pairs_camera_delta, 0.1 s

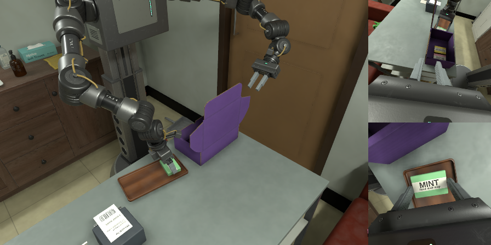R -63 167 1101, 27 68 68, 50 50 -70, 86. L 304 -156 1169, -55 83 -8, -69 -40 61, 30. Base. Camera 1609, -5 -79 -61

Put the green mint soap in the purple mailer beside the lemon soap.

R: position x=+0 y=-1 z=-1 grip=-3 | L: position x=+0 y=+0 z=+0
